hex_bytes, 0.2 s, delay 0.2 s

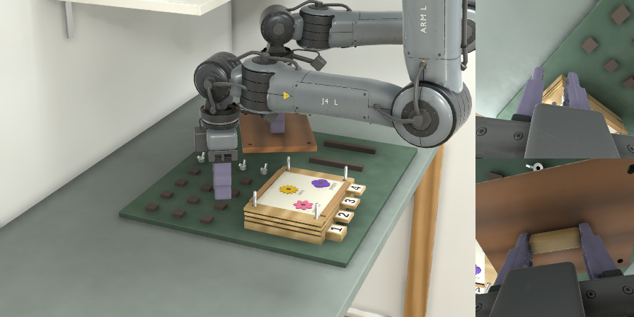R 76 620 1563, 0 100 0, -5 0 100, 60. L -33 628 1264, 1 100 1, -9 -1 100, 28. Base. Camera 737, 0 41 91, 100 1 0

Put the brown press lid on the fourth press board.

7655BA80380B7EE96B7C48577C87FF8007FE7E5B36800800800
